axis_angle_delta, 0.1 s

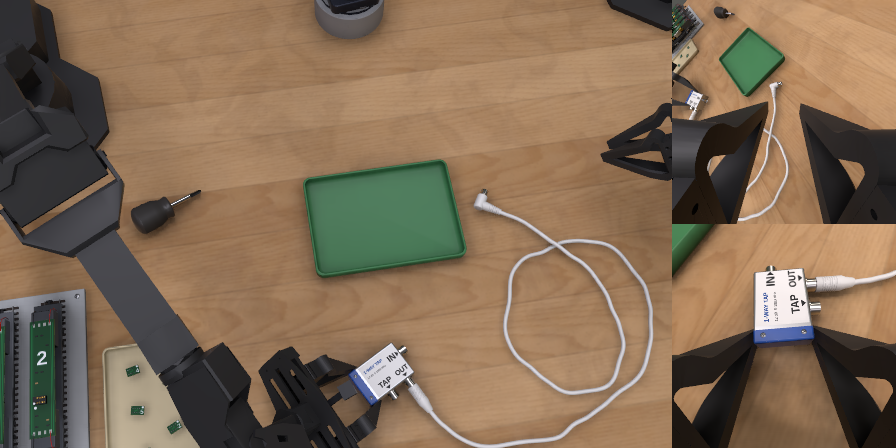R 528 -144 11, -22 65 -73, 95 32 0, 44. L 370 205 131, -32 -68 -66, -60 68 -41, 28. Camera 647 -209 863, -36 11 -93, 28 96 0

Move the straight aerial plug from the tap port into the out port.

right position: 0.0 0.1 0.0; rotation: 0.71 -0.06 -0.70 0.2; gripper: 6.6
left rotation: 0.47 -0.81 0.35 0.1; gripper: 2.7
